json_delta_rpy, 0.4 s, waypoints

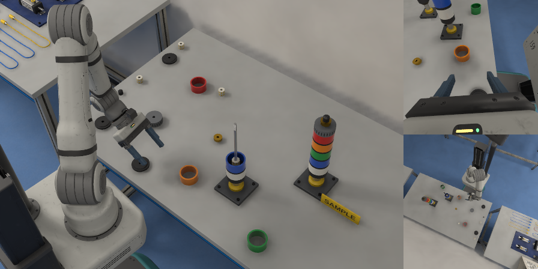R 334 84 838, 15 -70 -70, -98 -21 0, 76. Base. Camera -240 -897 2194, 41 51 -75, 74 -67 -6

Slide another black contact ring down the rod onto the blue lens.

{"arm": {"position": {"x": -25.2, "y": 40.8, "z": -18.6}, "rotation": {"roll": 0.5, "pitch": 0.3, "yaw": -0.7}}, "base": {"forward": 0.2, "left": 0.0, "turn_left": 0.0}}
